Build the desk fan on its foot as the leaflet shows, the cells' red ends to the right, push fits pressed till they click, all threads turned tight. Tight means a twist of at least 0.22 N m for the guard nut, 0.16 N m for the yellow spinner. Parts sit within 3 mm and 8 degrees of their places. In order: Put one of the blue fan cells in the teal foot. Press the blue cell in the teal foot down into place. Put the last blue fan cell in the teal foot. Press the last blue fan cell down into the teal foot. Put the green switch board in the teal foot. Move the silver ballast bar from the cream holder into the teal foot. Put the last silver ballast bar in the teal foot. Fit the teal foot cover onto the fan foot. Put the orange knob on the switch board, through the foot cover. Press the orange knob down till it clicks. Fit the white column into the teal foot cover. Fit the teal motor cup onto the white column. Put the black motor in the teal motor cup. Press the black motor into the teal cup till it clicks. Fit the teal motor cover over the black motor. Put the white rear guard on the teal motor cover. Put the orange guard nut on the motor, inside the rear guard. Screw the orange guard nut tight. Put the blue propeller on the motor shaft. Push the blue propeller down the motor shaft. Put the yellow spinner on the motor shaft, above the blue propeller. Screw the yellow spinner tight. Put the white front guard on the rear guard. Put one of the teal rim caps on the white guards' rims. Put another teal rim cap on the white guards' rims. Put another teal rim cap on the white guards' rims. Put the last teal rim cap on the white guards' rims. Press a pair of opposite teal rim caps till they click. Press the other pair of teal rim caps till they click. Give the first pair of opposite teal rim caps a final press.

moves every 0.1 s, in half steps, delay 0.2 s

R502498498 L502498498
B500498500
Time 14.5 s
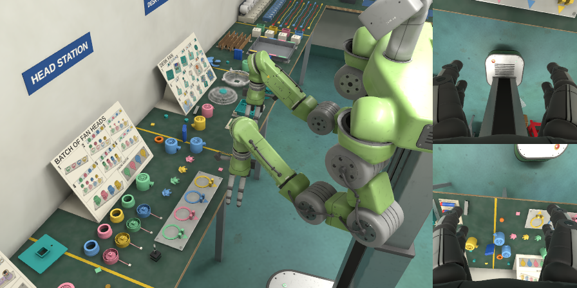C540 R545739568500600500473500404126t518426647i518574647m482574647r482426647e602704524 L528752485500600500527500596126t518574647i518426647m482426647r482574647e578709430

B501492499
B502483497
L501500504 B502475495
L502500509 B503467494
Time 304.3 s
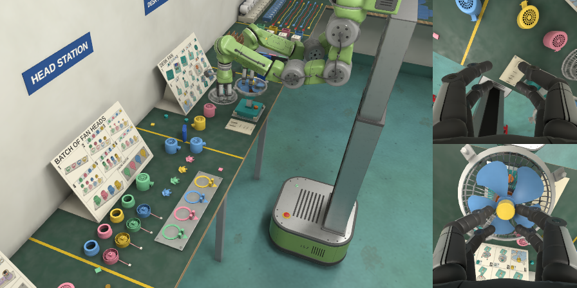C540 R547757675499600504493504400034t518475647i518525646m482525646r482475646e622715676 L516750625500600500487500599039t518528646i518473647m482472646r482528647e587703599

R511498486500396500500
R513498488500396502500
R514498491500396502500
R518498493500396500500
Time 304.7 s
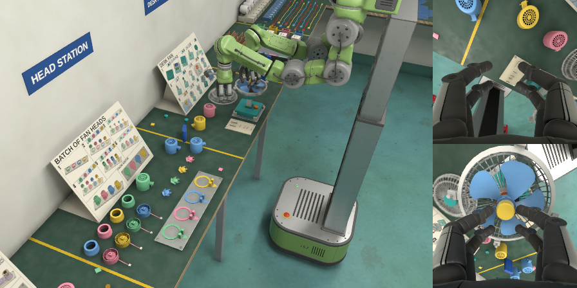C540 R548757672497600503566504425034t518475647i518525646m482525646r482475646e625713676 L516750625500600500487500599039t518528646i518473647m482472646r482528647e587703599

R519500498500396500500
R518500502500394500500
R518498504500394500500
R517498506500396500500
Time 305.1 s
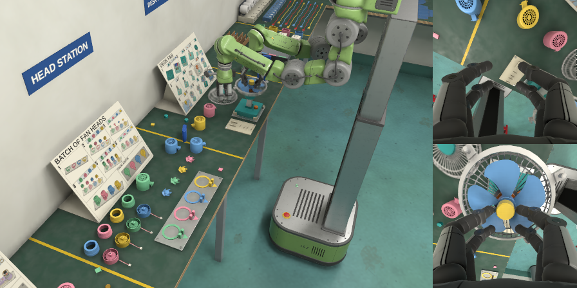C540 R551757670496600499600504495034t518475647i518525646m482525646r482475646e629712676 L516750625500600500487500599039t518528646i518473647m482472646r482528647e587703599

R515498509500396500500
R514498511500396500500
R512500513500396500500
R507500514500394500500
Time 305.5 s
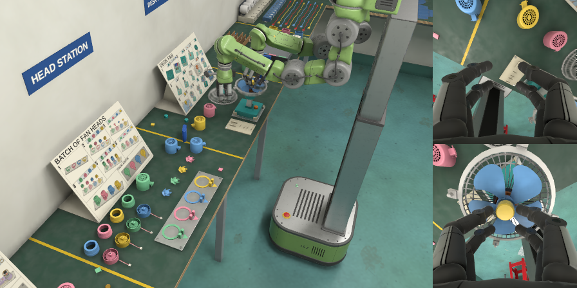C540 R555757671498600496573504568034t518475647i518525646m482525646r482475646e632709677 L516750625500600500487500599039t518528646i518473647m482472646r482528647e587703599

R505498515500396500500
R504498513500408500500
R502498511500426500500
R501498506500456500500
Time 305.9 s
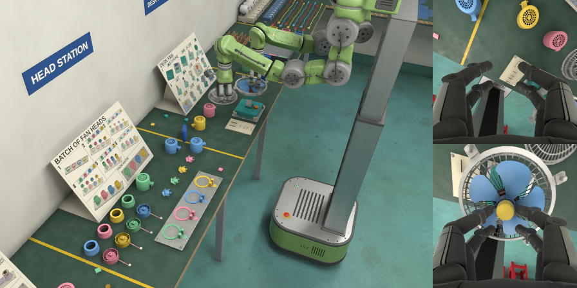C540 R556757674501600496502504600034t518475647i518525646m482525646r482475646e632704678 L516750625500600500487500599039t518528646i518473647m482472646r482528647e587703599

R502498502
hold
hold
Rt500506500i500495500m500495500r500505500
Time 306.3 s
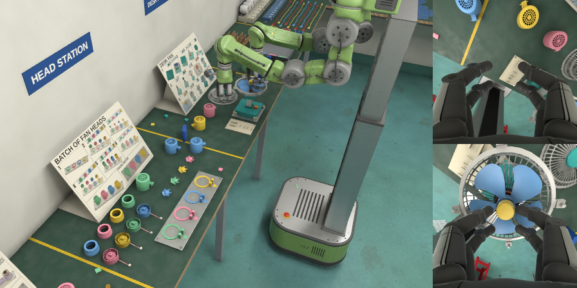C540 R556757676503600496467504594034t518475647i518525646m482525646r482475646e631702678 L516750625500600500487500599039t518528646i518473647m482472646r482528647e587703599

Rt500511500i500490500m500489500r500511500
Rt500503499i500496499m500495499r500505499
Rt500509496i500486495m500486495r500514495
Rt500517492i500474488m500478489r500522489
Rt500521490i500469485m500474486r500526486
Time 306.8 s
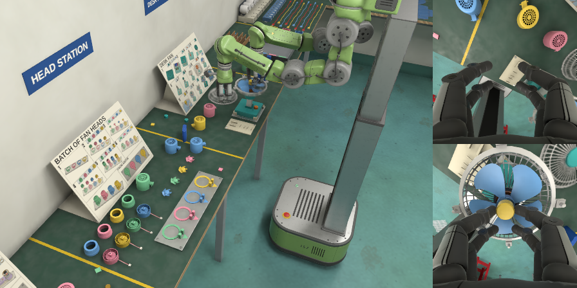C540 R556757676503600496467504594025t518481647i518522647m482518646r482482646e632702678 L516750625500600500487500599039t518528646i518473647m482472646r482528647e587703599

R503498496500516500500i500470486m500482491r500518491
R504498493500546500500t500522490i500469485m500484492r500516492
R504498489500574502500t500519492i500472488m500487495r500513495
R503498486500594502500t500516494i500476491m500491497r500509497
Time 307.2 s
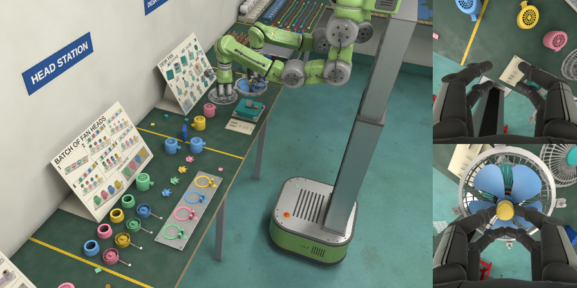C540 R556757676503600496469504595021t518482645i518519645m482505640r482495640e632703678 L516750625500600500487500599039t518528646i518473647m482472646r482528647e587703599

R499498485500602500500t500518493i500473489m500488495r500512495
R495498485500604500500t500521491i500470486m500485492r500515492
R493498486500606500500t500522490i500468485m500483490r500517490
R490498490500606500500
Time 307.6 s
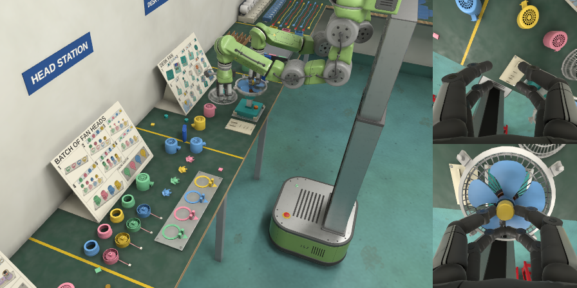C540 R556757673499600496537504593022t518482646i518520646m482506642r482494642e633707677 L516750625500600500487500599039t518528646i518473647m482472646r482528647e587703599

R489498492500604500500
R487498493500604500500
R486498497500604500500
R486498499500606500500
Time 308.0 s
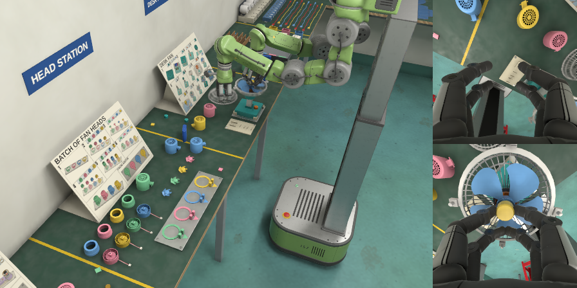C540 R553757670497600498592504538021t518482646i518519646m482505641r482495642e631711676 L516750625500600500487500599039t518528646i518473647m482472646r482528647e587703599

R487498504500606502500
R488498508502604502500
R488498510502604500500
R490498510500606500500
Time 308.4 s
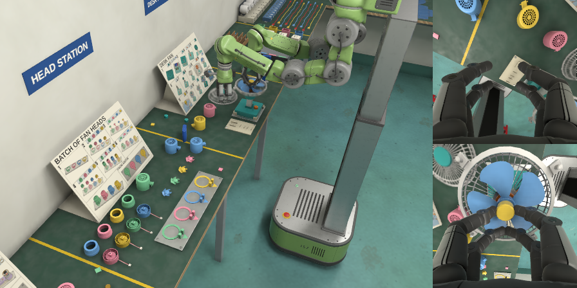C540 R550757671496600500592504460021t518482646i518519646m482505641r482495642e627713676 L516750625500600500487500599039t518528646i518473647m482472646r482528647e587703599

R493498513500604500500
R497498516500604500500
R499498516500606500500
R503498517500606500500
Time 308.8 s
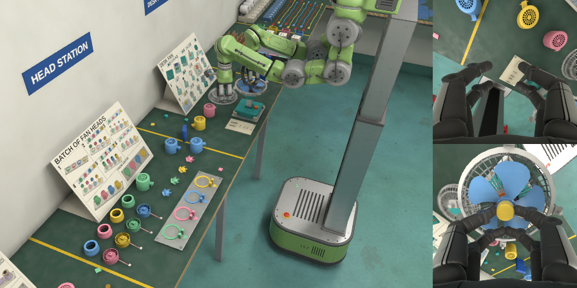C540 R548757673498600504536504407021t518482646i518519646m482505641r482495642e623715676 L516750625500600500487500599039t518528646i518473647m482472646r482528647e587703599

R507498516502606500500
R509498514502604500500
R511498515500604500500
R514498511500604500500e505496507 Le498502502
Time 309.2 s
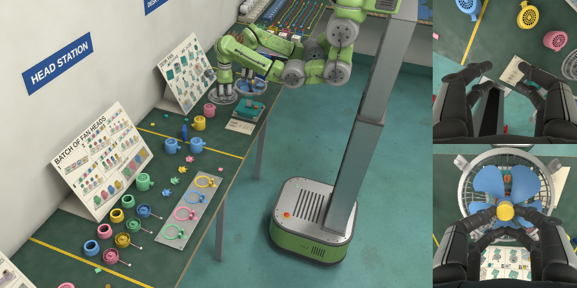C540 R548757676501600504458504410021t518482646i518519646m482505641r482495642e621716677 L516750625500600500486500599039t518528646i518473647m482472646r482528647e587703599

R516498509500604500500
R519498506500604500500
R518498504500598500500
R514498501500586500500
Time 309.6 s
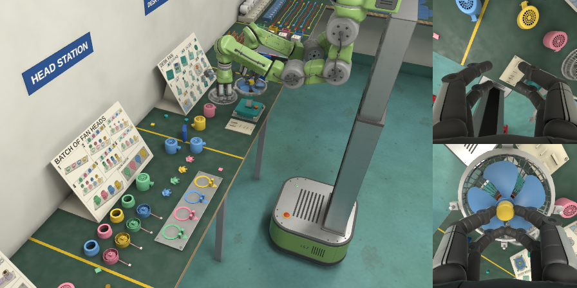C540 R551757679504600502406504467021t518482646i518519646m482505641r482495642e622717678 L515749625500600500487500599039t518528646i518473647m482472646r482528647e586704599

R510498500500560500500t500511496i500483494m500491496r500509496
R506498499500528500500t500501500i500499500m500499500r500501500
R504498501t500499500i500501500m500501500r500499500
Rt500499500i500501500m500501500r500499500
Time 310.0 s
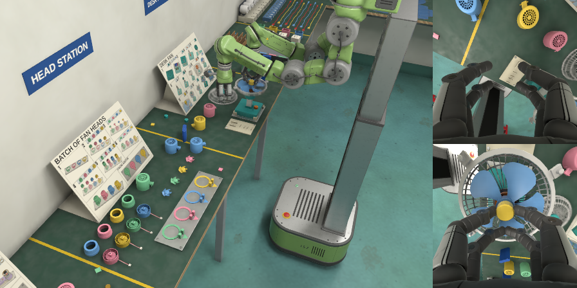C540 R553757679504600500404504528021t518482646i518519646m482505642r482495642e624719678 L516750625500600500487500599039t518528646i518473647m482472646r482528647e587704599

Rt500499499i500501499m500502499r500498499
Rt500498500i500502500m500502500r500498500
Rt500494500i500505500m500511502r500489502
Ri500505500m500513503r500486503
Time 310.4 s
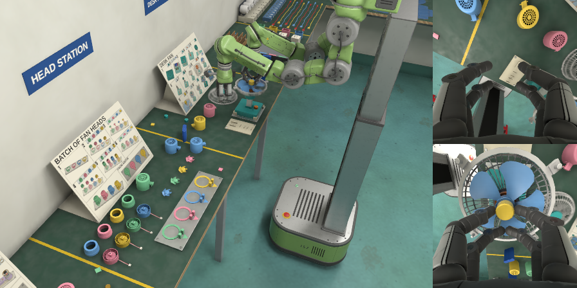C540 R553757679504600499405504531027t518479646i518522646m482508642r482492642e624719678 L516750625500600500487500599039t518528646i518473647m482472646r482528647e587704599

Rt500497500i500503500m500513503r500487503
Ri500500501m500509502r500491502
R500498500500482500500t500501500m500505502r500495502
R496498501500454500500i500499500
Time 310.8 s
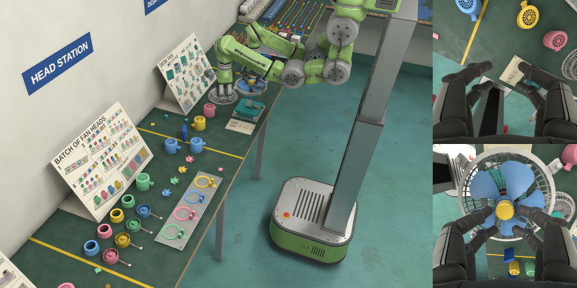C540 R553757679504600499405504531036t518474646i518526646m482521645r482479645e624719678 L516750625500600500487500599039t518528646i518473647m482472646r482528647e587704599

R492498500500426500500
R488498500500406500500m500501500
R488498498500398500500
R489498494500396502500
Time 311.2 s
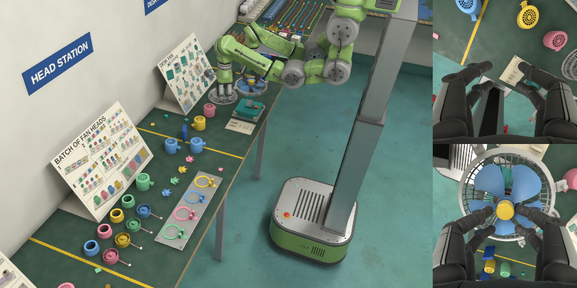C540 R552757679504600501401505490034t518475646i518525646m482524646r482475646e623718678 L516750625500600500487500599039t518528646i518473647m482472646r482528647e587704599

R490498490500396502500
R492500488500396500500
R494500489500396500500
R496498487500396500500
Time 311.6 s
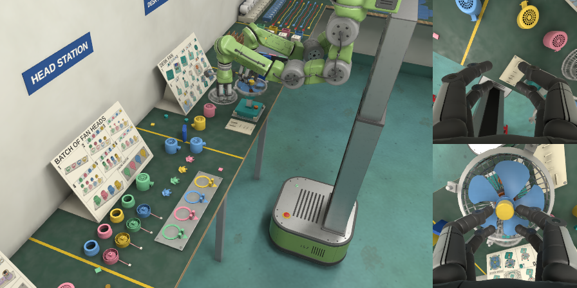C540 R549757677502600504438504422034t518475646i518525646m482525646r482475647e622716677 L516750625500600500487500599039t518528646i518473647m482472646r482528647e587704599

R499498485500396500500
R503498484500396500500
R505498485500396502500
R509498485500396502500
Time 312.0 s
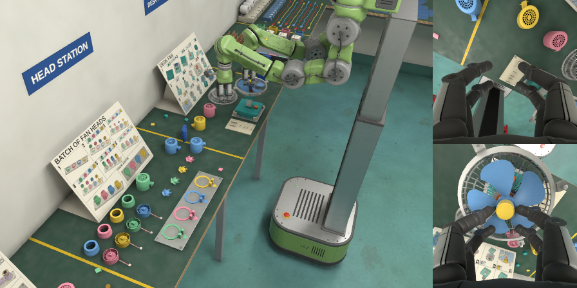C540 R547757674499600504512504401034t518475646i518525646m482525646r482475647e623714676 L516750625500600500487500599039t518528646i518473647m482472646r482528647e587704599

R513500488500396500500
R515500489500394500500
R516498491500394500500
R517498495500396500500
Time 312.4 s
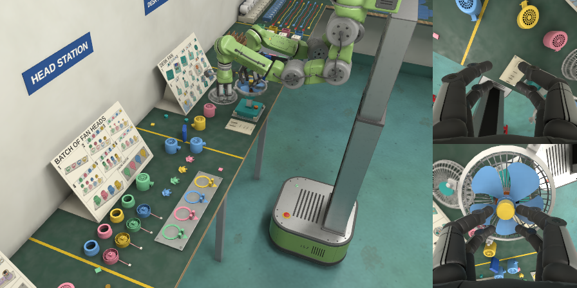C540 R549757671496600502580504440034t518475646i518525646m482525646r482475647e626713676 L516750625500600500487500599039t518528646i518473647m482472646r482528647e587704599

R518500500500396500500
R518500502500396500500
R518498504500396500500
R515498507500394500500
